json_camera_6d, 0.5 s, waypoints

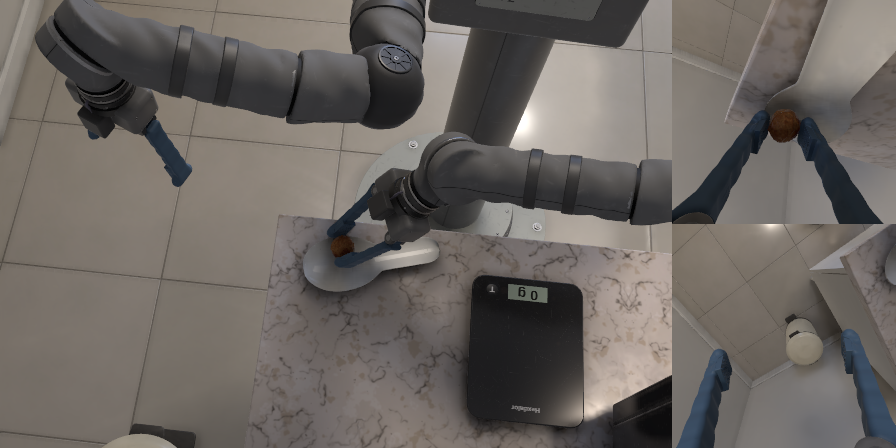R -266 -100 1070, 0 38 93, 86 47 -19, 124. L 11 33 1225, -60 43 68, 23 90 -37, 34. Camera 1183, 0 -38 -93
{"right": {"position": [-0.266, -0.100, 1.070], "rotation": [0.508, -0.797, 0.326, 0.861, 0.471, -0.191], "gripper": 0.124}, "left": {"position": [0.011, 0.033, 1.225], "rotation": [0.767, 0.063, 0.638, 0.232, 0.900, -0.368], "gripper": 0.034}}

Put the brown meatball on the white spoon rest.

{"right": {"position": [-0.266, -0.100, 1.070], "rotation": [0.509, -0.797, 0.326, 0.861, 0.471, -0.191], "gripper": 0.124}, "left": {"position": [0.011, 0.030, 1.216], "rotation": [0.763, 0.060, 0.644, 0.239, 0.899, -0.367], "gripper": 0.045}}
